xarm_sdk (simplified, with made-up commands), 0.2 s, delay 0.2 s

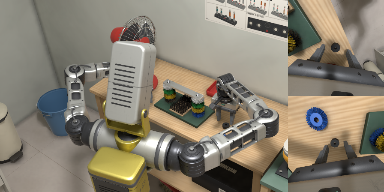R 489 -208 41, 0 0 -100, 15 99 0, 49. L 504 201 34, 2 2 -100, -55 84 1, 68. Base. Camera -787 -562 1247, 68 40 -62, 42 -90 -11
right.set_servo_cartesian([489.4, -207.7, 40.5, 180.0, 0.0, 171.1])
right.set_gripper_position(376)
left.set_servo_cartesian([503.6, 201.2, 34.2, 179.6, 1.3, -146.7])
left.set_gripper_position(525)
base.move(0.0, 0.0, 0.0)

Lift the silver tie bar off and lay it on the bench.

right.set_servo_cartesian([501.2, -163.3, 130.8, 180.3, -0.2, 139.6])
left.set_servo_cartesian([499.0, 215.0, 55.6, 174.1, 6.5, -195.1])
left.set_gripper_position(523)
